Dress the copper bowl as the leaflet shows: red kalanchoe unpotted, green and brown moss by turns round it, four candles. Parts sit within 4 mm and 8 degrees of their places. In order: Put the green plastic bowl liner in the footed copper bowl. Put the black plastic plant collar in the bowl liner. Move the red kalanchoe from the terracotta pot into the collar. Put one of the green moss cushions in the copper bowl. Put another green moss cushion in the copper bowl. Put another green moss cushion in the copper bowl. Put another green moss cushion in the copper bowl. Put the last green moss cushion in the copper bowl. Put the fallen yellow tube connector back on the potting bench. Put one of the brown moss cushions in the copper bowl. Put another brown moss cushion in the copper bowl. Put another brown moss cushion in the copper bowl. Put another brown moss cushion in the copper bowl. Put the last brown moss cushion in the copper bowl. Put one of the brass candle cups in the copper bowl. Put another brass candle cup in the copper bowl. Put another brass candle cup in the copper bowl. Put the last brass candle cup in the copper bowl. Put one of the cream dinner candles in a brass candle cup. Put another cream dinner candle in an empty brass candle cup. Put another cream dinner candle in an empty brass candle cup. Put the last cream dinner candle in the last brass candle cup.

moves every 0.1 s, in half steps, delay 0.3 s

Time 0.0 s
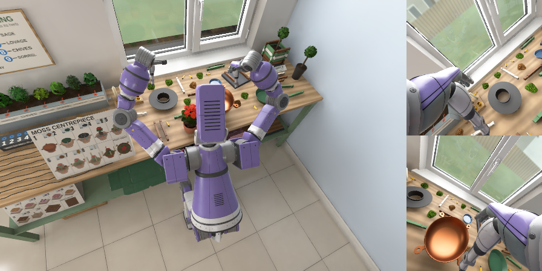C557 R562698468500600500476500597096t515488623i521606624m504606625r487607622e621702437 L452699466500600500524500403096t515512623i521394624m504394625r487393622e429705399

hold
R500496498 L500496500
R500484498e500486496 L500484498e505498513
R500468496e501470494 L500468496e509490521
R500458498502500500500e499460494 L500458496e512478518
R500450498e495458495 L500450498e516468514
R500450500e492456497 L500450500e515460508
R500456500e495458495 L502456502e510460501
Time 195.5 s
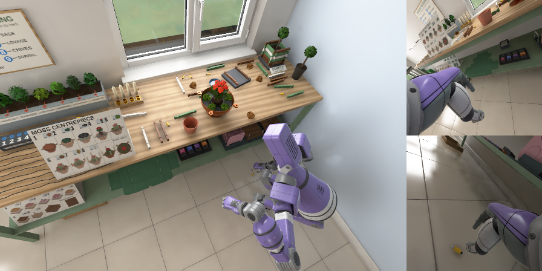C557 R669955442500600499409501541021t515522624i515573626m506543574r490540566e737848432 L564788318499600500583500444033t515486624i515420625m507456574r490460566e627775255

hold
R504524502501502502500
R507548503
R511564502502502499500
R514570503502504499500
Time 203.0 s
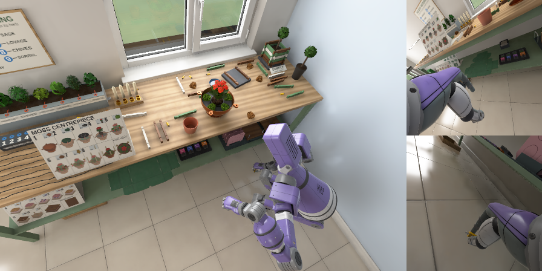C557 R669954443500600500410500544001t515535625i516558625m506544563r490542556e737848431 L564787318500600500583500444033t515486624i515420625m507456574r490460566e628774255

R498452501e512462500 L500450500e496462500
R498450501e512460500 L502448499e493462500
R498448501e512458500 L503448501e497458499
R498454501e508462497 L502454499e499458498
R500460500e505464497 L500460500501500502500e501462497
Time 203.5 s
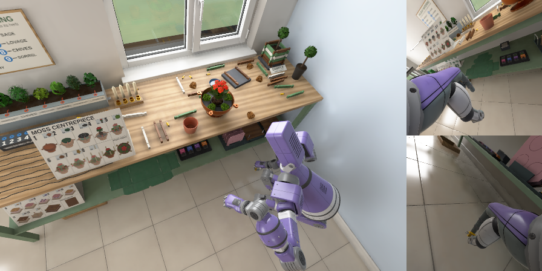C557 R669944443500600500410500544001t515535625i516558626m507545563r490543556e740840429 L565777318500600500583500444033t515486624i515420625m507456574r490460566e628765256

R500460500e505464497 L500460500e500460496
R500460500e505464497 L500458500e498458497
R498460501e502464496 L500460500e499458498
R498458501e503462498 L500458500e498458497
R500460500e502462496 L500458500e500458496
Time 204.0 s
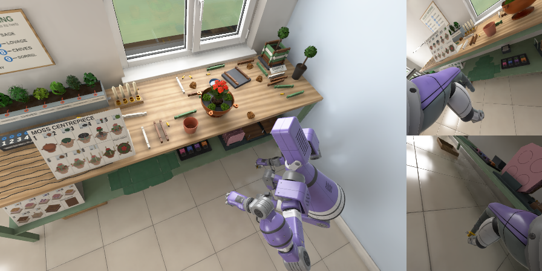C557 R668932443499600500410500544001t515535625i516559626m507545563r490543556e742829429 L565765318499600500583501444033t515486624i515420625m507456574r490460566e627754255

R500458500e502460496 L500458500e501456497
R498458501501500502500e502460496 L500458500e501456497
R500456500e503460498 L500456500e499456498
R500458500e503460498 L500458500e499458498
R500462500e501464497 L500462500e499460498
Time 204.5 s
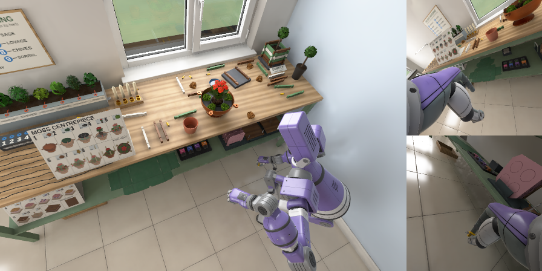C557 R668920443499600500410500544001t515535625i516559626m507545563r490543556e743819428 L565753318499600500583501444033t515486624i515420625m507456574r490460566e627742254

R498462501e500464496 L500460500e501458497
R500460500e502462496 L500460500e499458498
R500458500e503460498 L498458501e499456498
R502458499e503460498 L498458501e500456500
R500460500e502464496 L500462500e502458499
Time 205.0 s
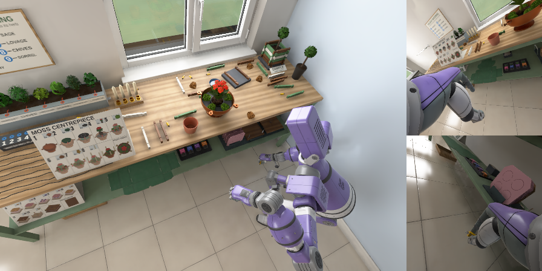C557 R668909443499600500410499544001t515535625i516559626m507545563r490543556e743809427 L565742318499600500583501444033t515486624i515420625m507456574r490460566e627730254

R500462500e501464497 L500462500e503458498
R500462500e502464499 L500462500e502456499
R499458498e503462498 L498458501e503454501
R502460499e503464498 L498460501e503454501
R500460500e503464498 L500460500e504452500
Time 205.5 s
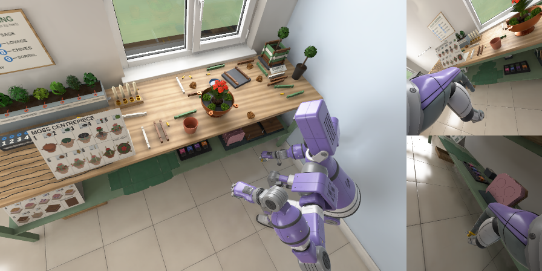C557 R668898443499600501410499544001t515535625i516559626m507545563r490543556e744798426 L565731318499600500583501444033t515486624i515420625m507456574r490460566e627718254

R500462500e501466497 L500462500e504456500
R500462500e502464496 L500462500e503456501
R500460500499500498500e502464496 L498460501e503454501
R500460500e503464498 L498460501e503452501
R500460500e503464498 L500460500e504454500
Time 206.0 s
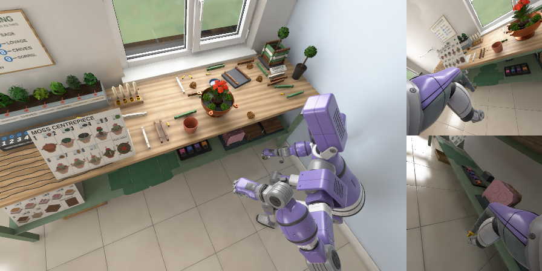C557 R668887443499600500410499544001t515535625i516559626m507545563r490543556e745788426 L565720318499600500583501444033t515486624i515420625m507456574r490460566e628706253

R502464499e502466496 L500464500500500500500e503458501
R502464499e501466494 L500466500e503458501
R500466500e500466493 L498468501e500462500
R501474502e497472492 L498474501e499470498
R503484501e498482494 L500484500e499480498
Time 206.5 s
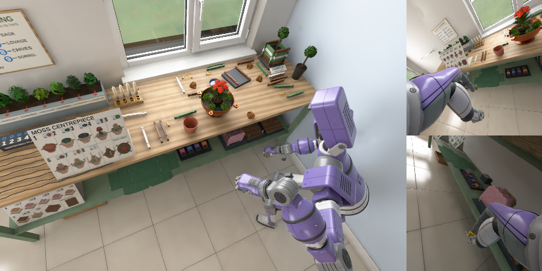C557 R668876443500600500410500544001t515535625i516559626m507545563r490543556e745779425 L565709318499600500583501444033t515486624i515420625m507456574r490460566e629693254

R502490499e501492494 L500490500e498490501
Re502498496 L500496500499500498500e497498502
Le498498501
hold
hold
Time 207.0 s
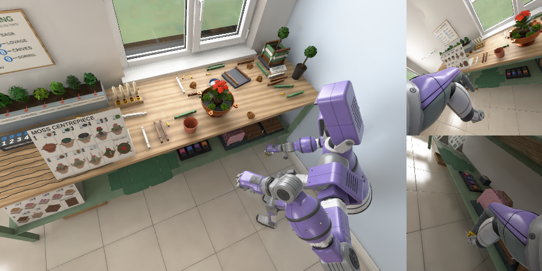C557 R669870443500600500410500544001t515535625i516559626m507545563r490543556e745772423 L564704318499600500583501444033t515486624i515420625m507456574r490460566e629686253

hold
R485466502500494500500
R472432504501486502500
R464412506499482503500
R459404507500482504500
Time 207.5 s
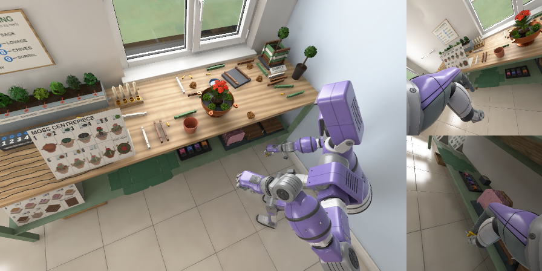C557 R669870443500600500410500544001t515535625i516559626m507545563r490543556e745772423 L564703318500600499583500444033t515486624i515420625m507456574r490460566e629686254

R456398509500480504500
R458398508500480504500
R457400506500480504500
R457400506499480503500
R458400508499482503500
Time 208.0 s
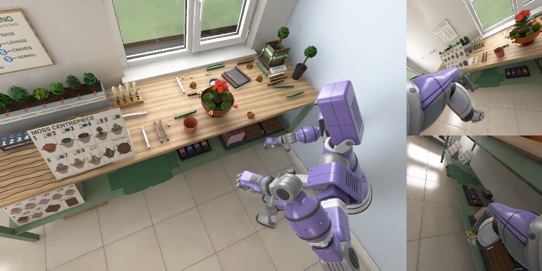C557 R658844445496600501404496528001t515535625i516559626m507545563r490543556e749763440 L564703318500600499583500444033t515486624i515420625m507456574r490460566e629686254

R456398509500482504500
R459396510500480504500 L500500500
R463398509500478504500
R464396511500478504500
R470396512499476506500
